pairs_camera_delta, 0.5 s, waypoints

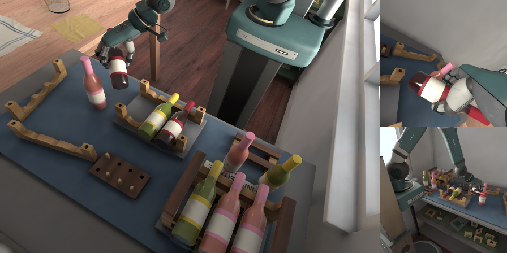R -233 -201 675, -28 57 77, -90 13 -42, 45, tips 14 17 124, 24 77 125, 7 77 125. Base. Camera 1427, 13 -58 -81

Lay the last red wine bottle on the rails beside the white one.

position x=+44 y=+53 z=-18 rotation rx=-20.2 ry=+30.3 rz=+5.3 grip=-16 thumb thumb_x=+3 thumb_y=+29 thumb_z=-7 index index_x=-2 index_y=-15 index_z=-3 middle middle_x=-1 middle_y=-15 middle_z=-4 | base forward=+0 left=+0 turn_left=+0.0
